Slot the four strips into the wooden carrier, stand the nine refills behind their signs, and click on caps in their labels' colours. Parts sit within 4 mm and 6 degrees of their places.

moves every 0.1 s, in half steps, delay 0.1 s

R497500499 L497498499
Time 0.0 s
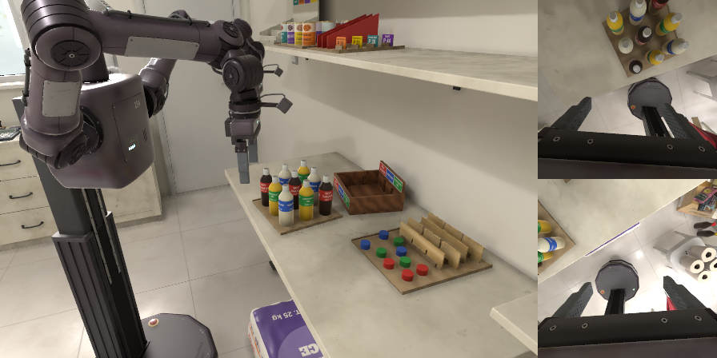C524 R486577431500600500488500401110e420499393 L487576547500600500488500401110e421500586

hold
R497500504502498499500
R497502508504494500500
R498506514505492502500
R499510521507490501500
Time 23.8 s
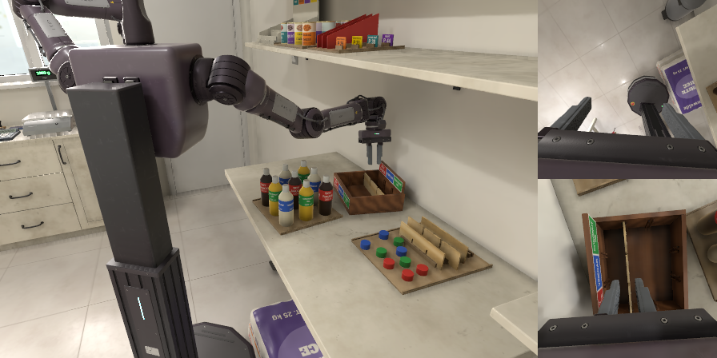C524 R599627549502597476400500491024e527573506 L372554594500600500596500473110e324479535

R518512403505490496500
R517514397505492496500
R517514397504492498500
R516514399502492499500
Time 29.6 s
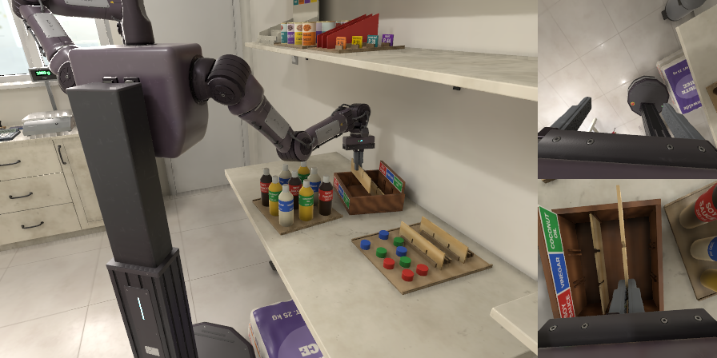C524 R583633551502598483400501492003e517587499 L372554594500600500596500473110e324479535

hold
hold
R496500497498500501500
R496504497494500501500
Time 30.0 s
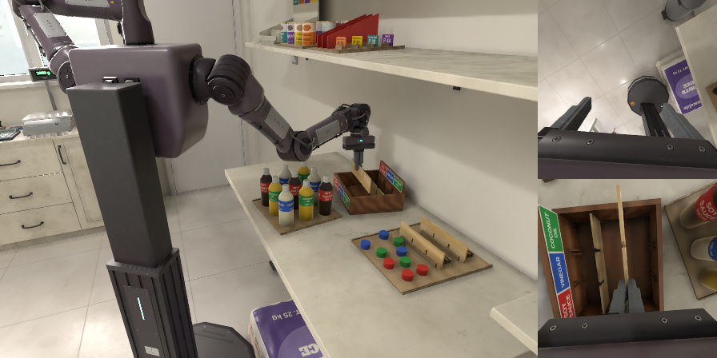C524 R583633551502598483400500492003e517587499 L372554594500600500596500473110e324479535

R498508496493500499500
R497510499493500499500
R497510504
R498506505
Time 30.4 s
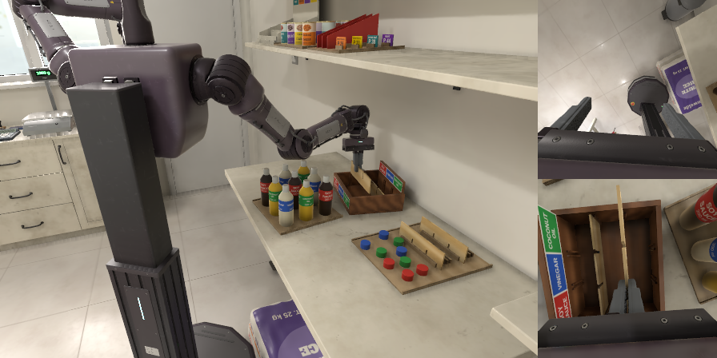C524 R583635551502597478400500492003e518586500 L372554594500600500596500473110e324479535

R496506502504500500500
R496506497509500500500
R498508496
R500506496504500500500
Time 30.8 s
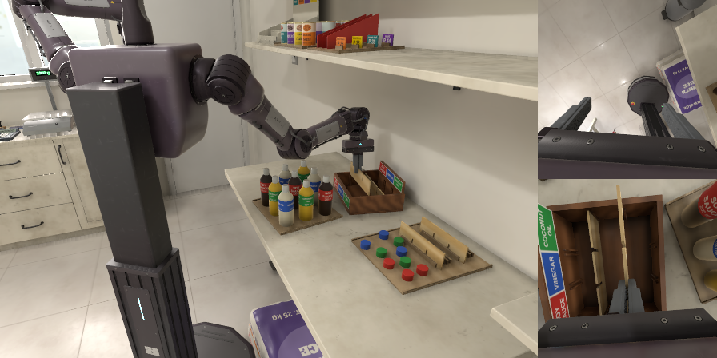C524 R583637551501598480400500492003e517586500 L372554594500600500596500473110e324479535

R498504496
R494502496
R496502497
R501502497
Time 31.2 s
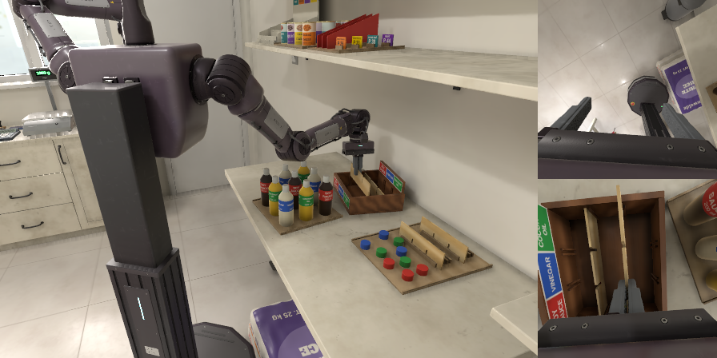C524 R583638551501598482400500492003e516587500 L372554594500600500596500473110e324479535

R501506497
R496514497
R496528497
R499538498
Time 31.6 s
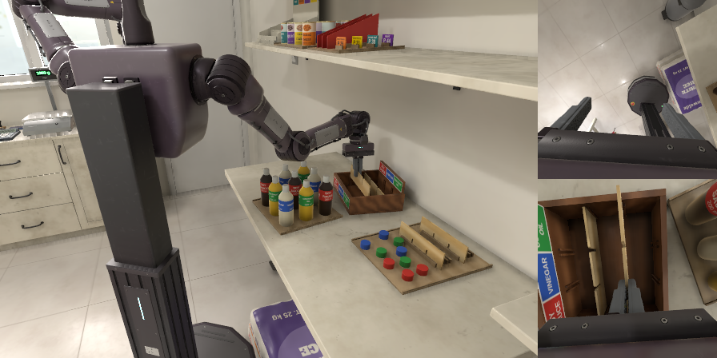C524 R583641551501598482400500492003e515587500 L372554594500600500596500473110e324479535

R499538498
R497530499
R497522499
R499514498
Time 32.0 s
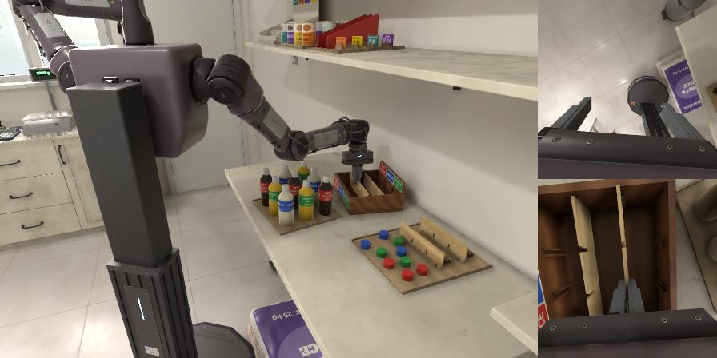C524 R583649551501598482400500492003e515587502 L372554594500600500596500473110e324479535

R497506499
R497502499
hold
hold
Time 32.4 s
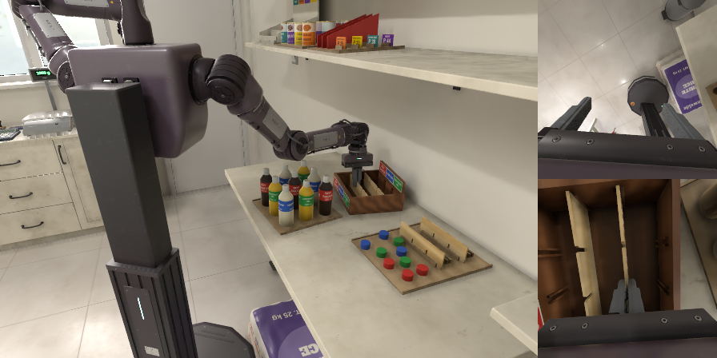C524 R583650551501598483400500492003e515587502 L372554594500600500596500473110e324479536

R497500499498500501515
R497498499498500501521
hold
hold
R498498496
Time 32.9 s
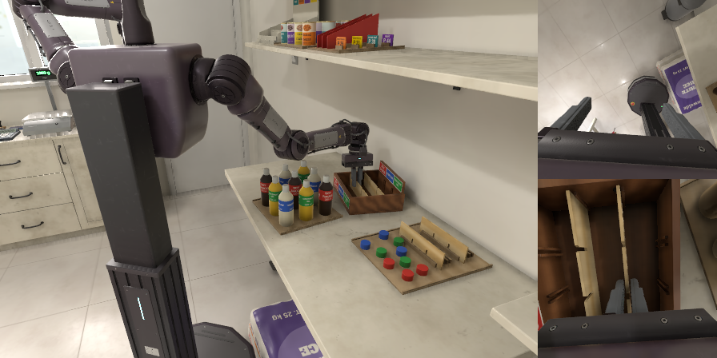C524 R583651551501598482400499492017e515587502 L372554594500600500596500473110e324479536

R497494495
R498476492
R500458487
R506456471499498498500
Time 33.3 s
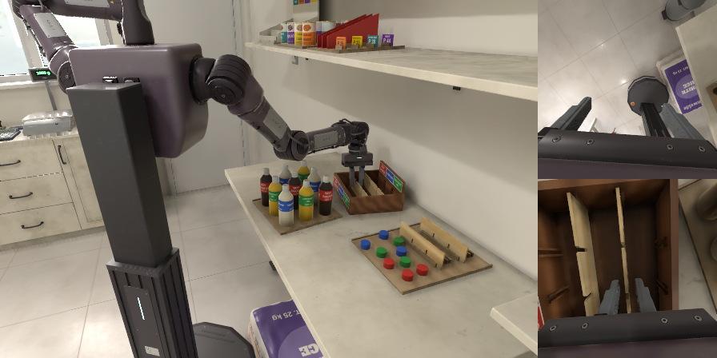C524 R583647550501598482400500492024e515588500 L372554594500600500596500473110e324479535

R512466450499496498500
R518480425501494497500
R523490405501492497500
R527496394500492496500
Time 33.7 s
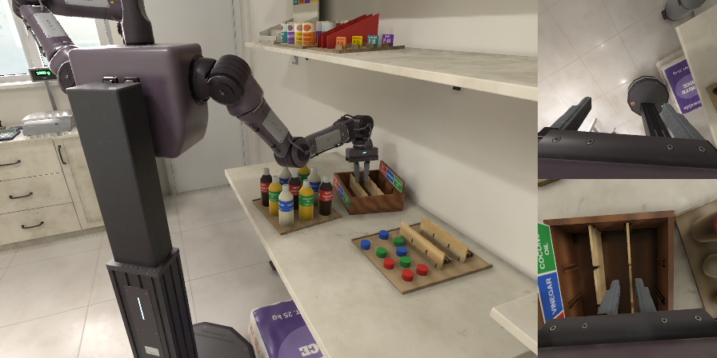C524 R586641540503598482401501489024e515591493 L372554594500600500596500473110e324479535

R528496391497492495500
R526498392496492497500
R526498392497492499500
R526498392496492502500
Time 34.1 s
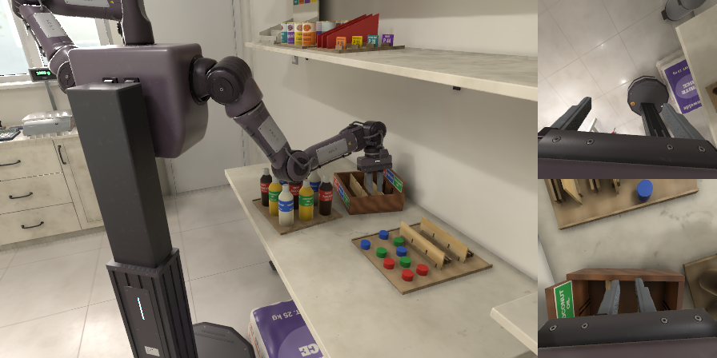C524 R592641517507598482402504483024e512596479 L372554594500600500596500473110e324479535

R525498393495494503500
R524498391495494503500
R524498391496494502500
R525498393496494502500
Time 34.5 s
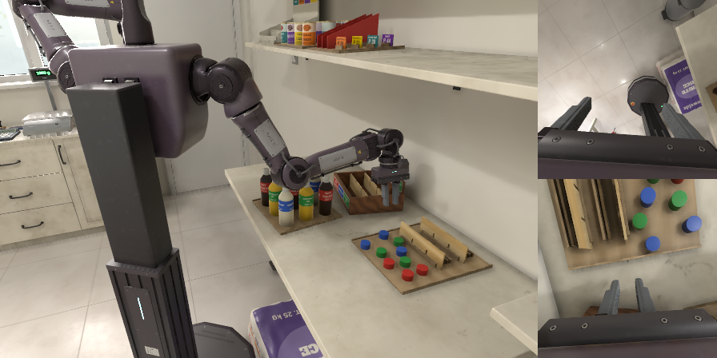C524 R598641493506598479403502477024e512597470 L372554594500600500596500473110e324479536

R525498393496492502500
R525498398497492499500
R523498407497494499500
R517498428497496499500
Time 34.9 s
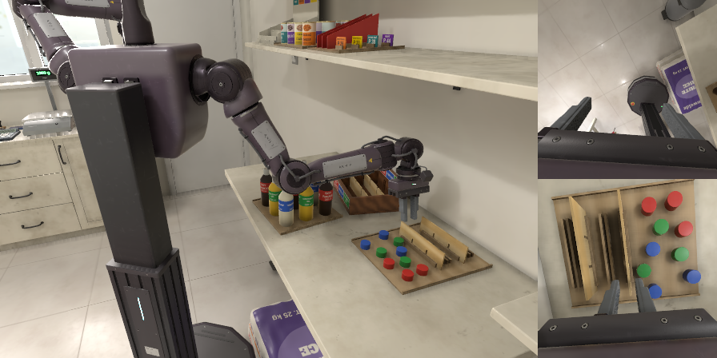C524 R604641469507597478404500472024e512596463 L372554594500600500596500473110e324479536

R509498454
R504498476499498498500
hold
hold
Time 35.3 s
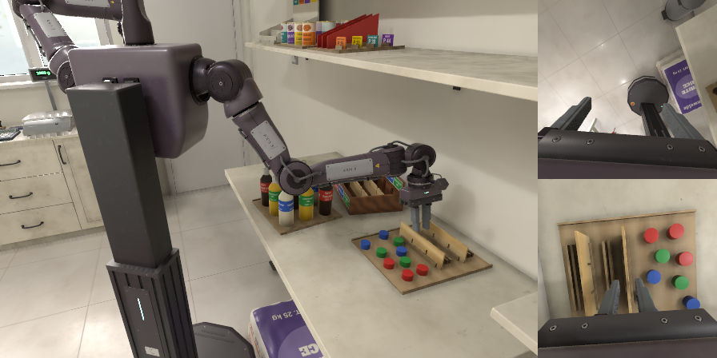C524 R607641458508597477405500469024e513595461 L372554594500600500596500473110e324479536

hold
R498520501
R498540501
R498542501
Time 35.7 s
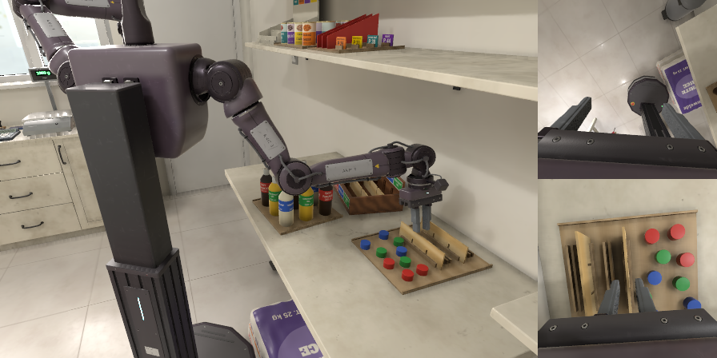C524 R607643458508597477405500469024e513595461 L372554594500600500596500473110e324479536

R497534499500500500500
R497520499
R497504499
hold
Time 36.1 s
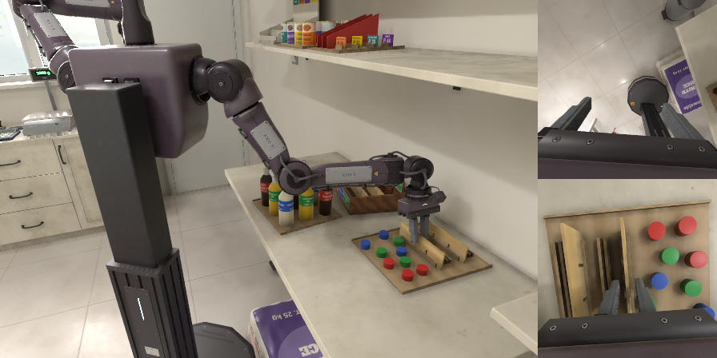C524 R607651459507597477405500469024e513595462 L372554594500600500596500473110e324479536

R497496499500500500476
hold
R497498499
hold
hold
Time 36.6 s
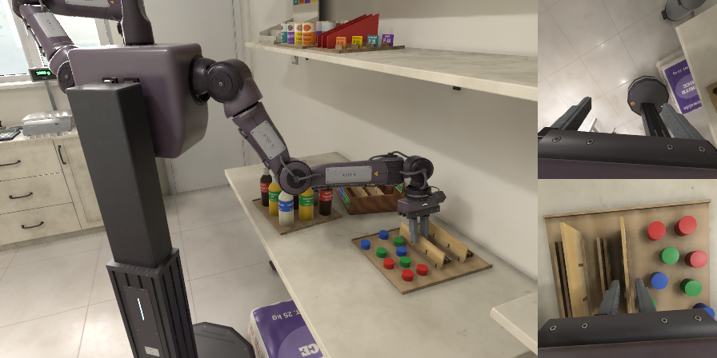C524 R607650459507597477405500469023e513595462 L372554594500600500596500473110e324479536

hold
hold
hold
R497474499
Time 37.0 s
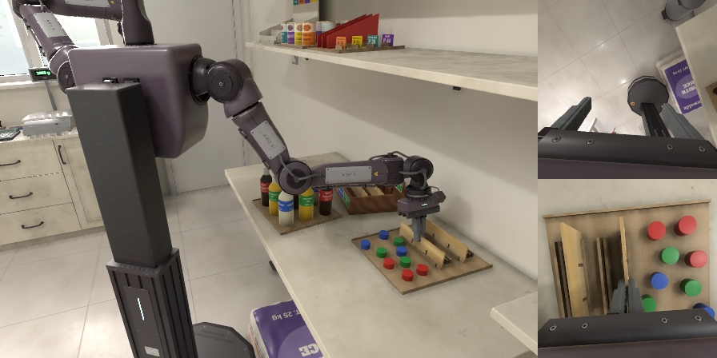C524 R607650459507597477405500469003e513595462 L372554594500600500596500473110e324479536

R497452504
R495444513500494500500
R490446527500488500500
R485456547500480500500
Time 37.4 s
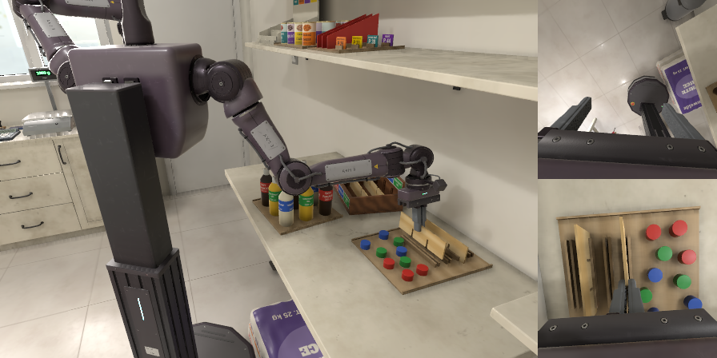C524 R606641461508597477406500466003e513595461 L372554594500600500596500473110e324479536

R482470568500472500500
R479476581501466497500
R476478584500462496500
R474478585500462496500
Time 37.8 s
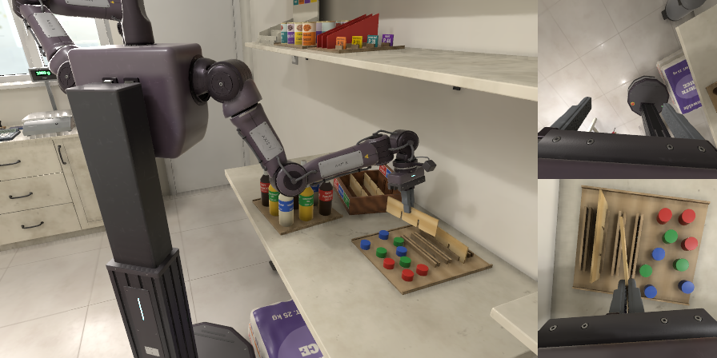C524 R603635477515597480416501446003e510597463 L372554594500600500596500473110e324479536

R474478585502464495500
R474478585502464495500e482510526
R473482588502462495500
R473488588500462496500
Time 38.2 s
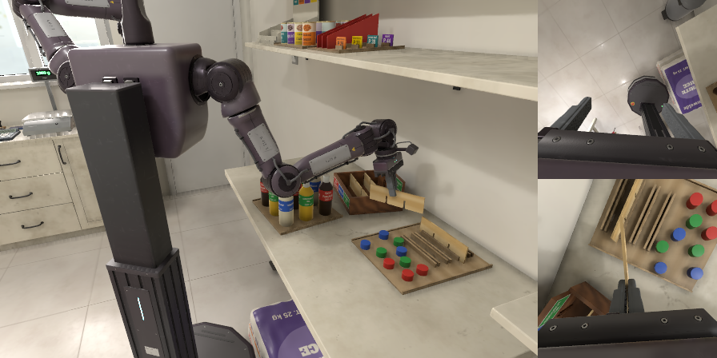C524 R597630496524596485435504424003e505600467 L372554594500600500596500473110e324479536

R473492588499464498500
R476494589500464500500
R476498589501464502500
R478500588499464503500
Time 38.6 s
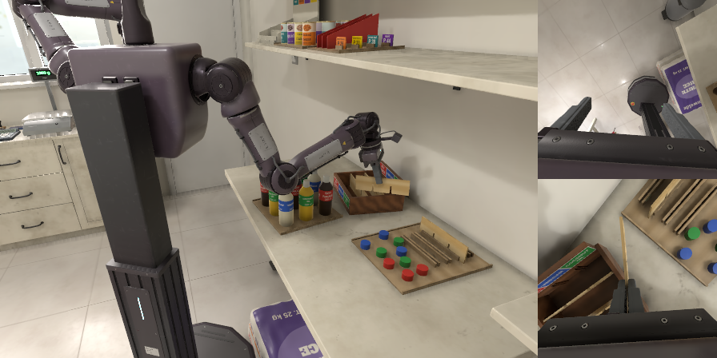C524 R592629517528596492459504409003e504601472 L372554594500600500596500473110e324479536

R479500587499464503500
R482500588498466505500
R484502587498466505500
R487504584497466504500
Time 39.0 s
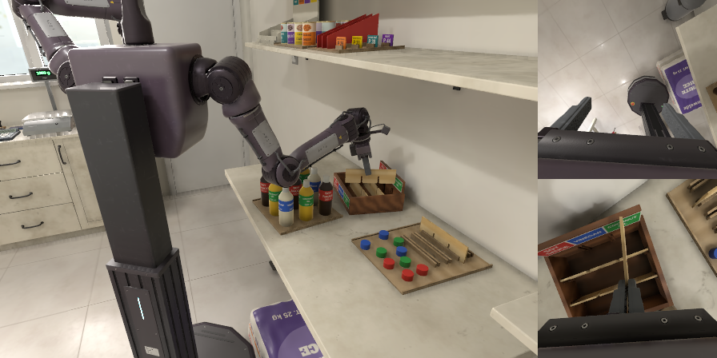C524 R588630537526597498485502401003e505599481 L372554594500600500596500473110e324479536

R490506578499470503500
R495508560501476502500
R498508538500484500500
R499504516500492500500
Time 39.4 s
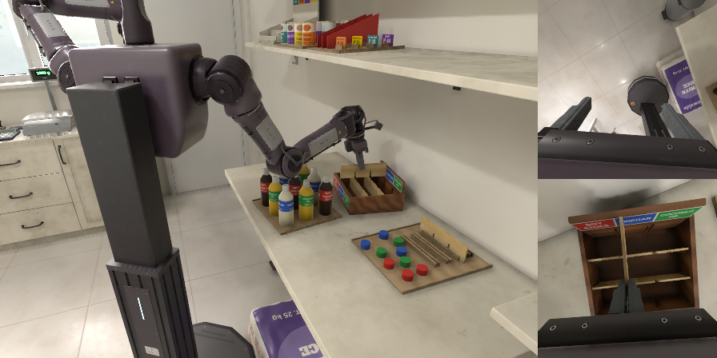C524 R587632552524597501506500400003e509595490 L372554595500600500596500473110e324479536

hold
R496498497
hold
R499498498
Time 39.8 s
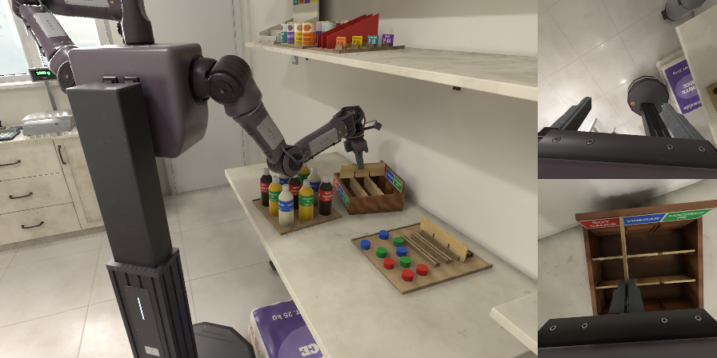C524 R587632554524597502508500400003e509595491 L372554594500600500596500473110e324479535

R506500499
R513504500
R511508499
R504510498
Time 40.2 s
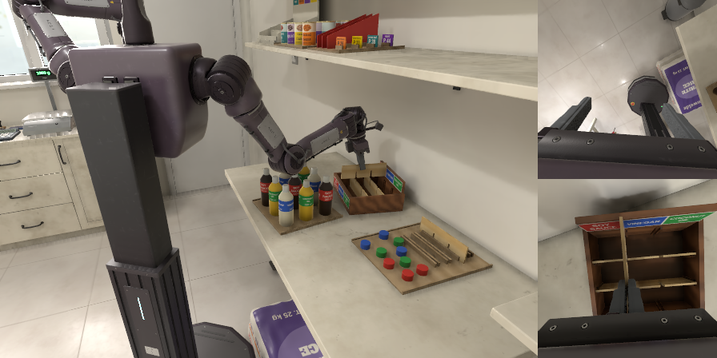C524 R589633554524597502508500400003e510594492 L372554594500600500596500473110e324479536

R499512498
R496512497
R497510499
R496510502
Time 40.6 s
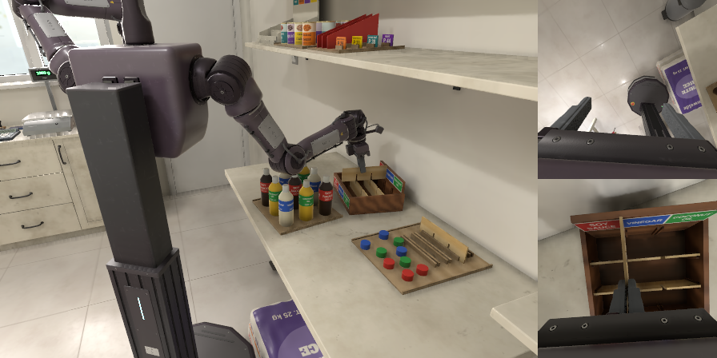C524 R589636554524597502508500400003e511594491 L372554594500600500596500473110e324479535

R496506497
R497504495
hold
R498502501
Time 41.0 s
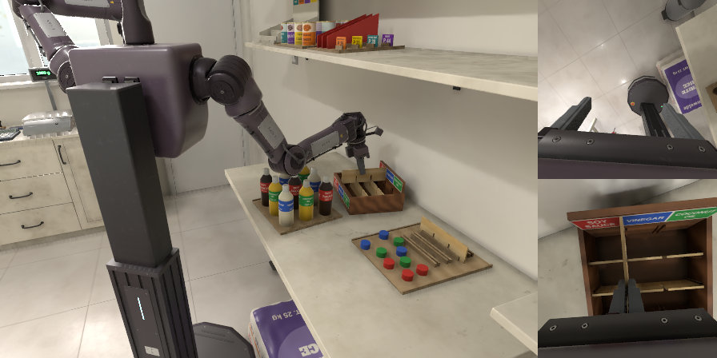C524 R589638554524597502508500400003e510594491 L372554594500600500596500473110e324479535

R498508501
R499514498
R499526498
R498536496
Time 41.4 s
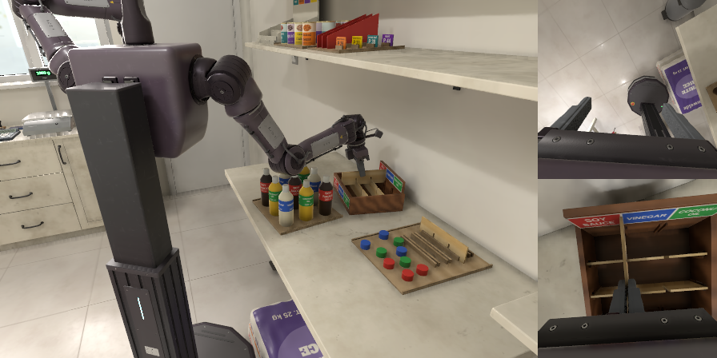C524 R589641554524597502508500400003e511594491 L372554594500600500596500473110e324479536

R499538498
R499532498
R497526499
R496520497
